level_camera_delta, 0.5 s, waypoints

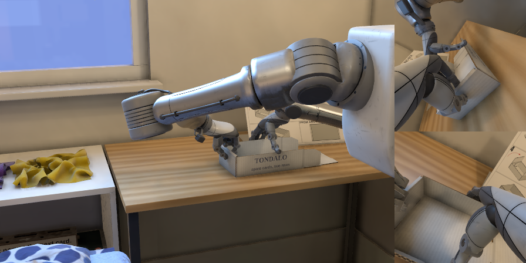R 217 493 1510, -20 96 -20, -31 13 94, 104, tips 6 -39 115, 25 132 120, 6 132 121, -11 132 119. L 97 490 1456, 13 92 37, -93 24 -27, 0, tips 17 -42 131, 18 -60 133, 7 -48 68, -11 -46 60. Base. Camera 1305, 0 27 96, 100 1 0

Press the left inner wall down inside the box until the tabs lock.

R499503502502500501500t499505503i500500499m500500500r500500499 L500504502500500500500t503470486i505528485m500500500r500500500 B500500500
